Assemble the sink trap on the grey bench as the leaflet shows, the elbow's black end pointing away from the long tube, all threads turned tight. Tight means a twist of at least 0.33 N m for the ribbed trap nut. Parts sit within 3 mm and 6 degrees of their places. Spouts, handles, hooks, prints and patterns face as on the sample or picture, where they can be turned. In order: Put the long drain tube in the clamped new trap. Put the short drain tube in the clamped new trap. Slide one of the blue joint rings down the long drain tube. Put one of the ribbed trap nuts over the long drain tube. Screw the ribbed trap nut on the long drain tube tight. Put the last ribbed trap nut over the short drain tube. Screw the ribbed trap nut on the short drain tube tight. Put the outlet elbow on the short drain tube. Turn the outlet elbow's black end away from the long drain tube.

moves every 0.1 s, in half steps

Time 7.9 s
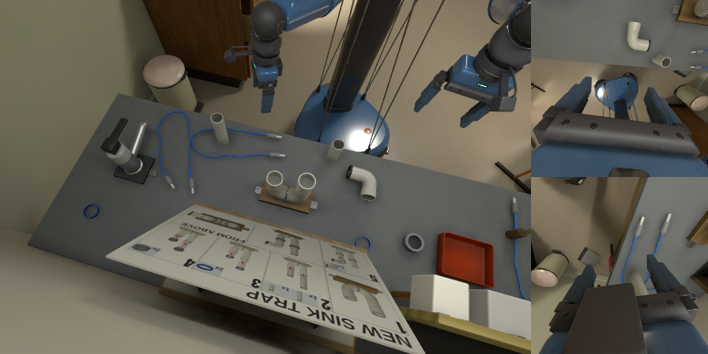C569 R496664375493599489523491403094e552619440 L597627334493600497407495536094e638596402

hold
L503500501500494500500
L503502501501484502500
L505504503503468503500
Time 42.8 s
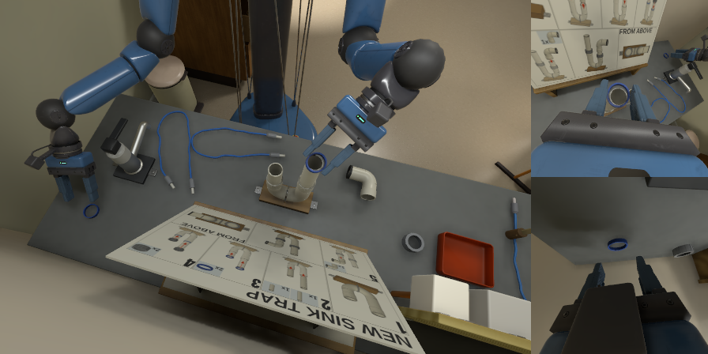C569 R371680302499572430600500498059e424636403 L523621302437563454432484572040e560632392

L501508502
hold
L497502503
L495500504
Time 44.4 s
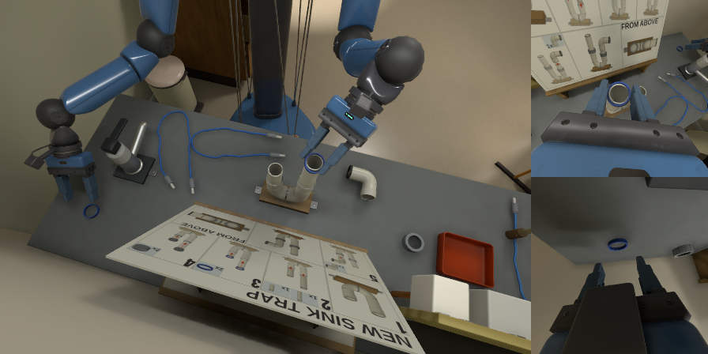C569 R371680302499572430600500498059e424636403 L522625303444564447431500572040e558636397

L500506500
hold
hold
L501498502493500498500
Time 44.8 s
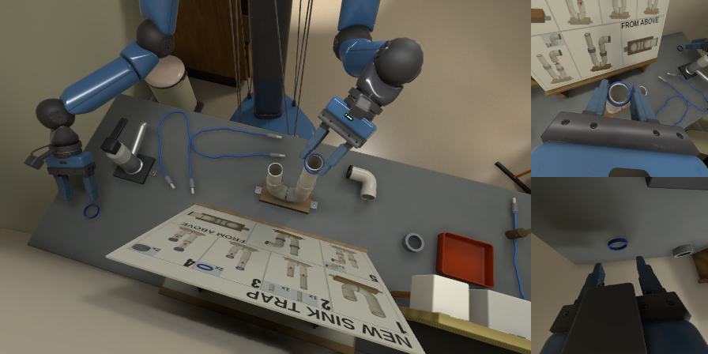C569 R371680302499572430600500498059e424636403 L522626303445564447431501572040e558636398

L501496504487500498500
L499496504484500497500
L499496503484500497500
L498498501485500499500
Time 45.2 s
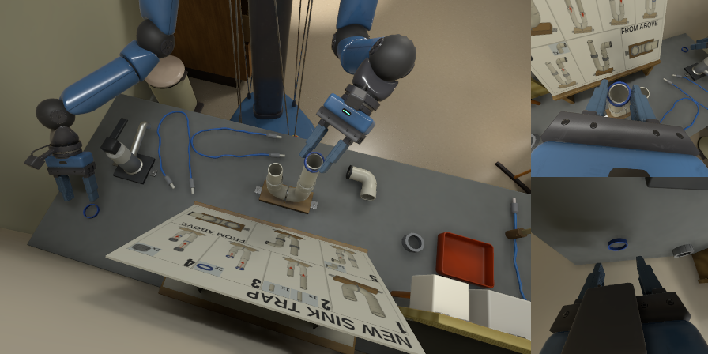C569 R371680302499572430600500498059e424636403 L522625303446559440431511572040e558638402

L500500500484500497500
L500502500484500497500
L501502502484500497500
L501500502485500499500
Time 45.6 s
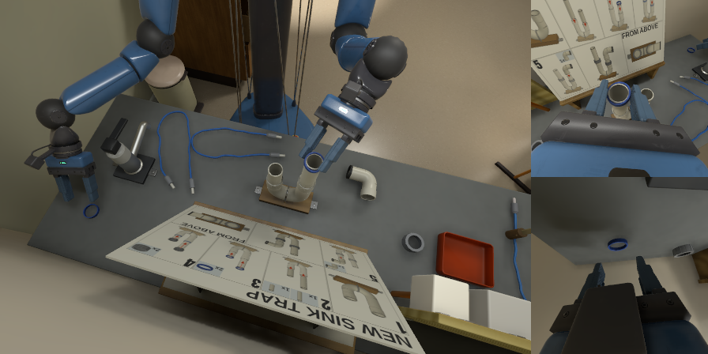C569 R371680302499572430600500498059e424636403 L522626303447552433432521570040e558641407

L500500500487500498500
L500504500
L500506500
L501508497
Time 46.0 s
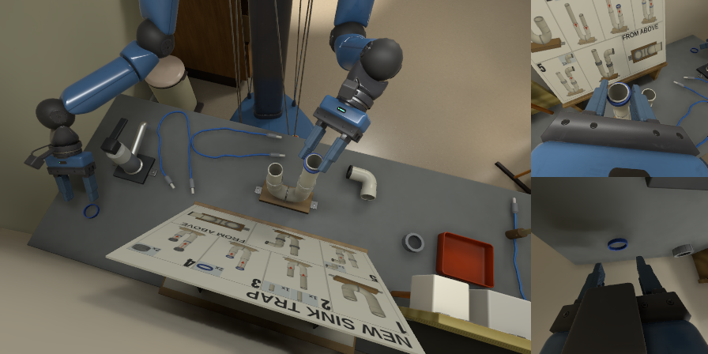C569 R371680302499572430600500498059e424636403 L522626303448549431432525569040e558642410

L501512497
L501512497511500503500
L500516500523500505500
L500516500527500504500
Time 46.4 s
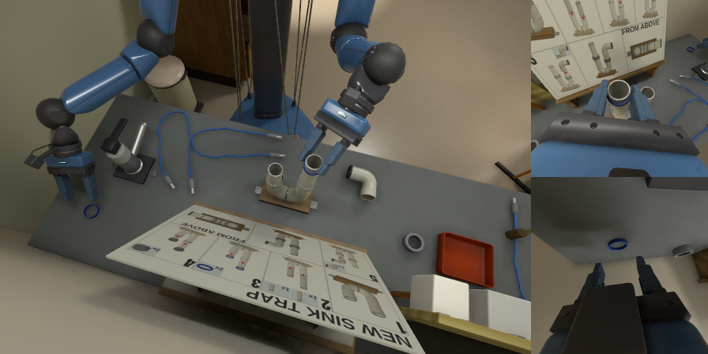C569 R371680302499572430600500498059e424636403 L522629303446555436431515571040e558641408

L499512498527500504500
L499508498527500504500
L501506502522500503500
L501502502513500502500
